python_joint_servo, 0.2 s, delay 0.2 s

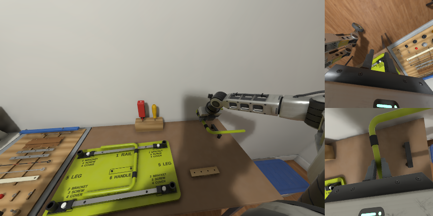R joints 81 78 -99 91 71 -52 42, 483 -490 129, 39 -14 -91, -34 -94 -1, 15. L joints 69 101 -61 128 -81 94 -40, 279 399 264, 1 -1 -100, 92 38 0, 29. Torso joints 471. Base. Head -26 34. Camera 120 -38 563, 75 -36 -55, -43 -90 0
right.servo_j([1.406, 1.358, -1.721, 1.596, 1.232, -0.915, 0.733])
right.gripper.move(0.015)
left.servo_j([1.202, 1.770, -1.061, 2.229, -1.416, 1.633, -0.692])
left.gripper.move(0.029)
torso.move(0.471)
base.move(0.000, 0.000, 0.000)
head.move(-0.445, 0.586)

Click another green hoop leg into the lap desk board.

right.servo_j([1.405, 1.355, -1.721, 1.592, 1.231, -0.915, 0.733])
right.gripper.move(0.000)
left.servo_j([1.201, 1.766, -1.061, 2.227, -1.418, 1.634, -0.691])
base.move(0.002, 0.000, -0.012)
